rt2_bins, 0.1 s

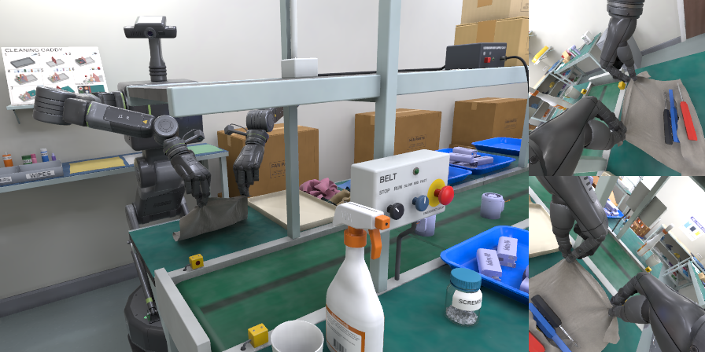R 564 -71 128, 2 1 -100, 95 30 2, 0, tips 15 40 126, 24 49 125, 9 51 127, -10 43 56, -22 42 51. L 564 67 130, 1 -2 -100, -60 80 -2, 0, tips 15 -39 126, 24 -47 125, 8 -48 126, -11 -43 56, -22 -42 51. Base. Camera 1483 -398 461, -83 48 -27, 51 86 -5

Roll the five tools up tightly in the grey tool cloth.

0 129 128 129 128 128 128 255 128 128 128 128 128 128 128 128 128 128 128 128 128 128 128 129 128 128 128 128 128 255 128 128 128 128 128 128 128 128 128 128 128 128 128 128 128 128 128 128
